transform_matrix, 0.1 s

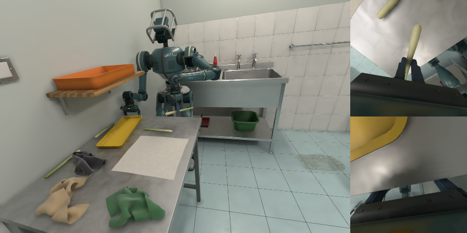R 386 -229 778, 0 0 -100, 0 -100 0, 110. L 489 187 909, 0 1 -100, -81 -59 -1, 15. Base. Camera 1434 484 1330, -86 -29 -42, -27 96 -10
right matrix: 1.000 0.000 0.000 0.386 0.000 -1.000 0.000 -0.229 0.000 0.000 -1.000 0.778; gripper: 0.110
left matrix: 0.593 -0.805 0.004 0.489 -0.805 -0.593 0.006 0.187 -0.002 -0.007 -1.000 0.909; gripper: 0.015
base: 0.000 0.000 0.000

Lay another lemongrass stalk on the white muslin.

left matrix: 0.705 -0.709 0.003 0.477 -0.709 -0.705 0.006 0.193 -0.002 -0.007 -1.000 0.918; gripper: 0.010
